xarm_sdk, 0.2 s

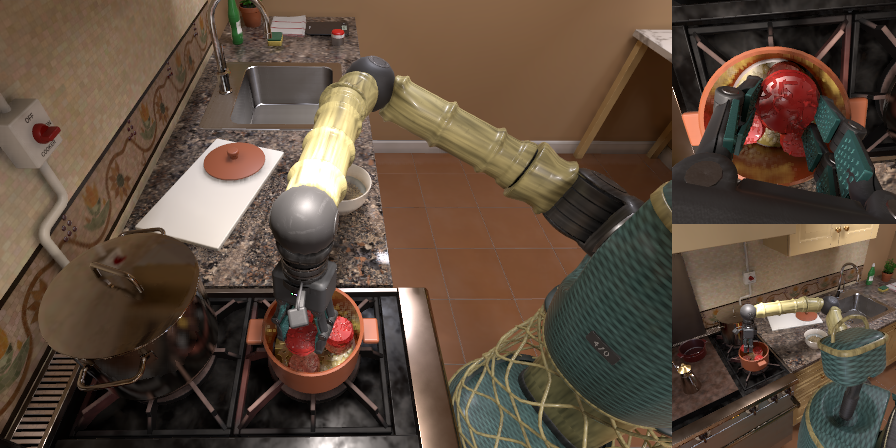R 697 -214 1067, 8 9 -99, 71 -70 -1, 52. Base. Camera 784 81 1638, -29 -62 -72, -91 41 1
arm.set_servo_cartesian([696.9, -214.0, 1067.1, -179.5, -7.2, 45.2])
arm.set_gripper_position(397)
base.move(0.0, 0.0, 0.0)

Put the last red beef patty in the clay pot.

arm.set_servo_cartesian([698.8, -211.4, 1051.2, -179.5, -7.2, 45.3])
arm.set_gripper_position(386)
base.move(-0.1, 0.0, 0.0)
